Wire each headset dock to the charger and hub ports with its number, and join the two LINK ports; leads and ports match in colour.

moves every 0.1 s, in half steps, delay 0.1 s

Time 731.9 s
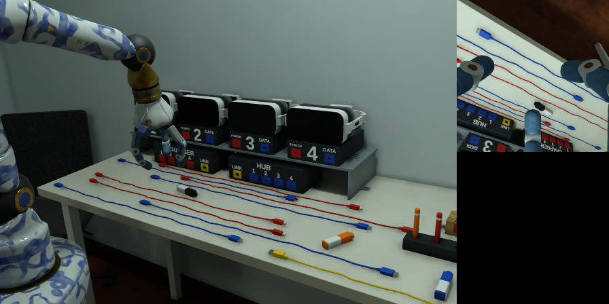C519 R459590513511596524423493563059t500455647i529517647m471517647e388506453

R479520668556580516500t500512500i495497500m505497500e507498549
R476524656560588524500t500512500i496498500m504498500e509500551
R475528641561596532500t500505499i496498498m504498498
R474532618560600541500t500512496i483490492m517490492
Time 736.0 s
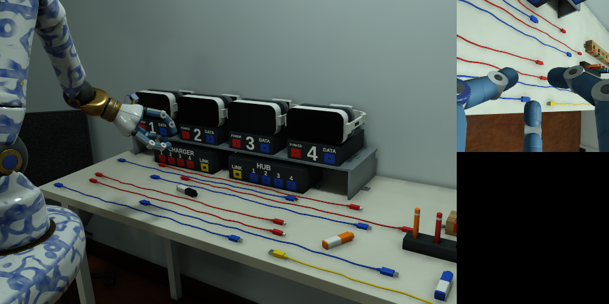C519 R459593552579557520549459423033t500476647i521512647m479512646e408491491

B533474458
B537472453
B538471451
B539470451
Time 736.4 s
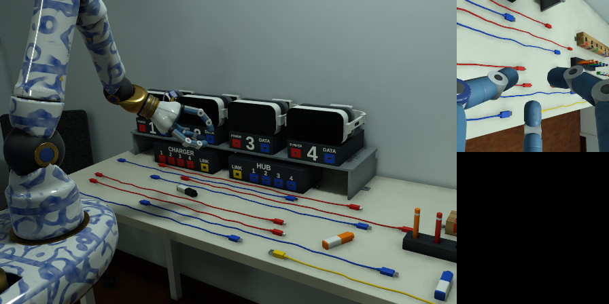C519 R487593551581557509538459417033t500476647i521512647m479512646e430491498

B536472455
B531476460
B525481468
B518487478
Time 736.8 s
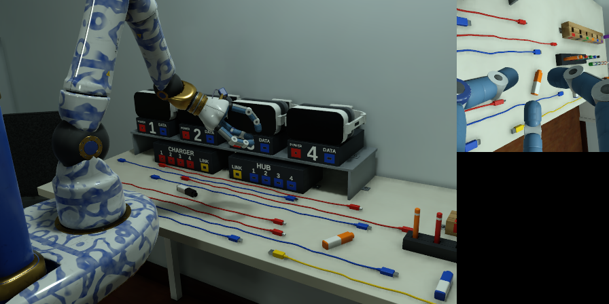C519 R516593547582558498527459413033t500476647i521512647m479512646e450491501

B509493489
hold
hold
hold
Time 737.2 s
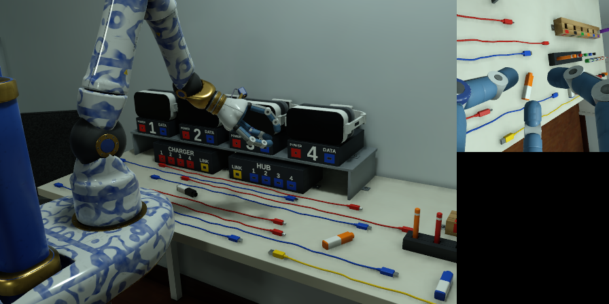C519 R522593545582557496524459412033t500476647i521512647m479512646e454491501

hold
hold
hold
hold
R490520499500502500500t500499500i501500500m499501501
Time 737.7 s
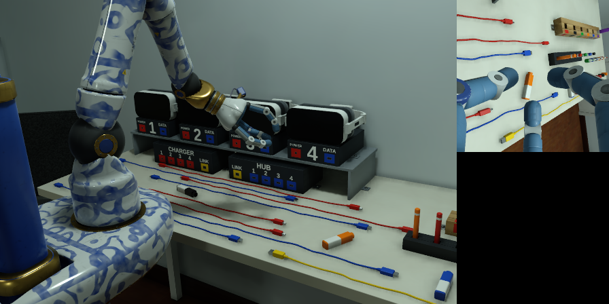C519 R522593545582557496525459412033t500476647i521512647m479512646e454491501

R480540498500506500500
R475554500500510500500
R474560502500514500500
R472562501500516500500
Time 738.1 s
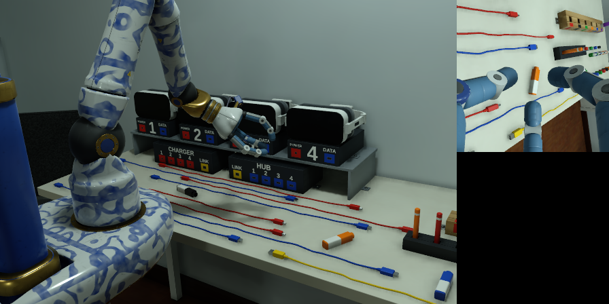C519 R518602545582557492520459411034t500475647i521512647m478513647e461497510

R469564498500516500500
R465564493500516500500
R458562486500516500500
R450562479499516502500
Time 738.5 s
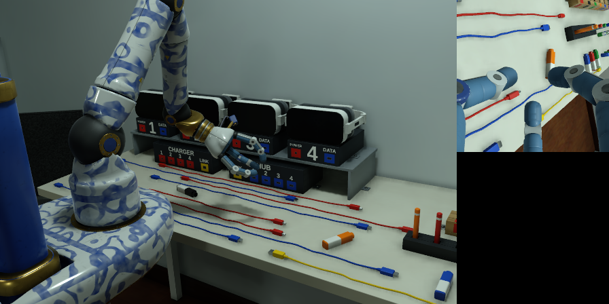C519 R510616544580557482508459409035t500475647i522512647m478513647e467507523

R442558471499516502500
R436558462500516500500e512548548
R434556457500516500500e510552547
R437556454501514503500
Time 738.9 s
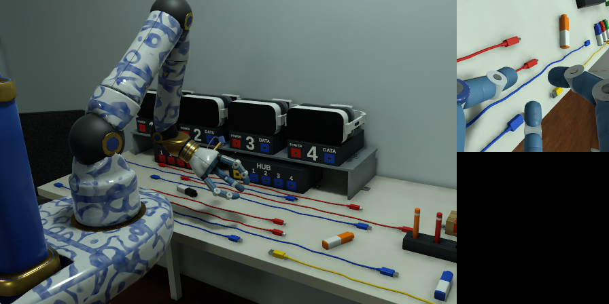C519 R497629536578557472498459409035t500475647i522512647m478513647e469518535

R444554452499512502500
R463552452499510502500
R481546460500508500500
R493528477
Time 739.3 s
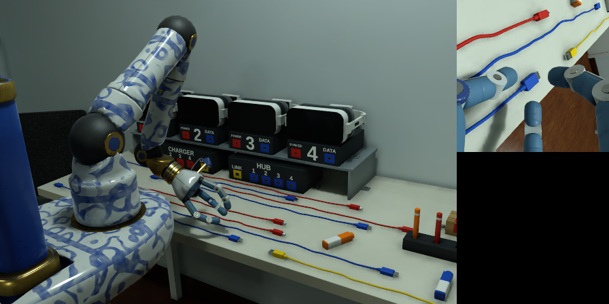C519 R487641526575557466490459409035t500475647i522512647m478513647e469529543

R499508491499502502500
hold
hold
R521504486499506502500
